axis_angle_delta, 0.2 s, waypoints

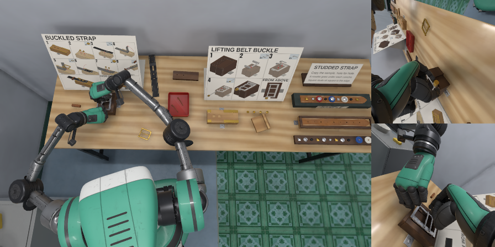R 604 146 94, -1 25 -97, -3 97 25, 0, tips 21 44 81, 17 48 124, 6 43 74, -10 40 66, -22 38 60. L 559 161 63, 64 8 -77, 17 95 24, 16, tips 15 -26 124, 15 -69 125, 7 -44 74, -10 -40 66, -21 -39 59. Base. Camera 121 -187 1149, 28 -5 -96, -16 -99 1

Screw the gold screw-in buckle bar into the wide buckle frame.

right position: 0.0 -0.1 0.0; thumb: 0.1 0.0 0.0; index: 0.0 0.0 0.0; middle: 0.0 0.0 0.0; ring: 0.0 -0.1 0.0; little: 0.0 0.0 0.0
left position: 0.1 -0.2 -0.2; rotation: -0.95 0.31 0.02 0.7; gripper: 1.5; thumb: 0.0 -0.3 0.1; index: 0.0 0.2 0.1; middle: 0.0 0.1 0.0; ring: 0.0 0.0 -0.1; little: 0.0 0.0 0.0
base: 0.0 0.0 0.0
